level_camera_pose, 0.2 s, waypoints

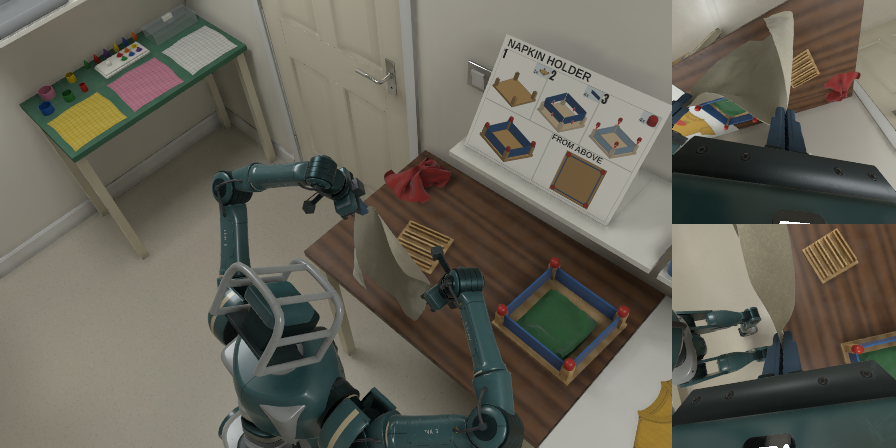R 52 1307 785, -30 86 41, 80 -1 61, 2. L -103 1179 967, 34 92 21, -16 -16 97, 2. Base. Camera 2369, -11 78 61, 99 14 0
R513827446470586541580499561002 L474795492534592521484484597002 B500500500

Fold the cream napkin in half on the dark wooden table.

R512824443473590535578499562000 L472797490535592517499483598000
